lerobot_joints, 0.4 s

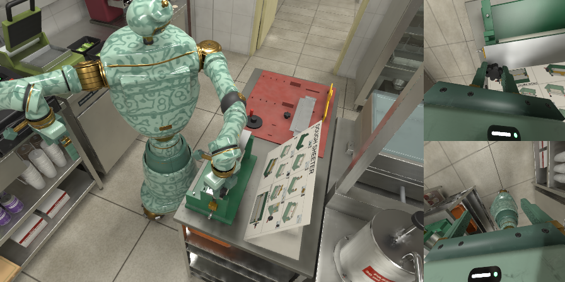R joints 122 77 -87 121 -126 141 -137, 357 -359 1141, 0 0 -100, -77 -64 0, 110. L joints 91 1 -52 43 112 -141 -65, 622 92 1055, 0 0 -100, -44 90 0, 32. Torso joints 322. Base. Camera 1009 -87 1780, -62 23 -75, 33 94 1
{"right_j1.pos": 121.6, "right_j2.pos": 76.7, "right_j3.pos": -86.6, "right_j4.pos": 121.3, "right_j5.pos": -125.7, "right_j6.pos": 141.3, "right_j7.pos": -136.9, "right_grip.pos": 100, "left_j1.pos": 90.8, "left_j2.pos": 1.4, "left_j3.pos": -51.8, "left_j4.pos": 43.3, "left_j5.pos": 111.5, "left_j6.pos": -141.4, "left_j7.pos": -65.3, "left_grip.pos": 29, "t1.pos": 321.6, "forward.pos": 0.0, "left.pos": 0.0, "turn_left.pos": 0.0}

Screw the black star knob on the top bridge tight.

{"right_j1.pos": 121.4, "right_j2.pos": 76.4, "right_j3.pos": -86.7, "right_j4.pos": 120.8, "right_j5.pos": -125.8, "right_j6.pos": 141.1, "right_j7.pos": -136.9, "right_grip.pos": 100, "left_j1.pos": 89.5, "left_j2.pos": -0.4, "left_j3.pos": -45.6, "left_j4.pos": 41.6, "left_j5.pos": 106.7, "left_j6.pos": -144.2, "left_j7.pos": -108.6, "left_grip.pos": 0, "t1.pos": 321.5, "forward.pos": 0.2, "left.pos": 0.0, "turn_left.pos": 0.0}
